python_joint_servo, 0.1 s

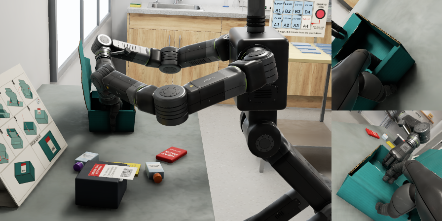R joints 70 28 -46 62 110 -94 -74, 533 -126 933, -8 30 -95, -24 92 31, 49, tips 14 15 124, 23 78 125, 7 80 125, -10 40 66, -21 39 59. L joints 77 33 -74 83 101 -72 -55, 499 81 866, 4 5 -100, 15 99 5, 3, tips 17 -30 125, 22 -51 124, 5 -47 122, -10 -44 57, -22 -41 51. Torso joints 252. Base. Camera 332 1827 1490, -1 -95 -30, -100 -1 4
right.servo_j([1.214, 0.488, -0.798, 1.080, 1.914, -1.639, -1.298])
right.gripper.move(0.049)
right.move_thumb(0.014, 0.015, 0.124)
right.move_index(0.023, 0.078, 0.125)
right.move_middle(0.007, 0.080, 0.125)
right.move_ring(-0.010, 0.040, 0.066)
right.move_little(-0.021, 0.039, 0.059)
left.servo_j([1.338, 0.570, -1.285, 1.453, 1.754, -1.263, -0.956])
left.gripper.move(0.003)
left.move_thumb(0.017, -0.030, 0.125)
left.move_index(0.022, -0.051, 0.124)
left.move_middle(0.005, -0.047, 0.122)
left.move_ring(-0.010, -0.044, 0.057)
left.move_little(-0.022, -0.041, 0.051)
torso.move(0.252)
base.move(0.000, 0.000, 0.000)

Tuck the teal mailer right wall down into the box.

right.servo_j([1.189, 0.500, -0.792, 1.092, 1.918, -1.634, -1.308])
right.gripper.move(0.046)
right.move_thumb(0.016, 0.013, 0.124)
right.move_index(0.023, 0.073, 0.125)
right.move_middle(0.007, 0.075, 0.125)
right.move_ring(-0.010, 0.040, 0.067)
right.move_little(-0.021, 0.039, 0.060)
left.servo_j([1.319, 0.570, -1.295, 1.447, 1.741, -1.248, -0.972])
left.gripper.move(0.000)
left.move_thumb(0.018, -0.060, 0.113)
left.move_index(0.021, -0.041, 0.120)
left.move_middle(0.005, -0.042, 0.119)
left.move_little(-0.021, -0.041, 0.052)
